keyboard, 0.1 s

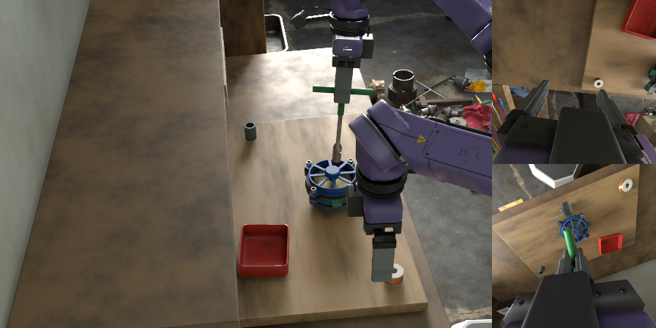R 124 730 1116, -9 99 -11, -10 -12 -99, 11. L 140 776 764, 0 100 0, 2 0 100, 94. Base. Camera 982, -5 62 78, 100 7 0

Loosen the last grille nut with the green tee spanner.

R> d10 f2 w8 k1 e4 j1 x11
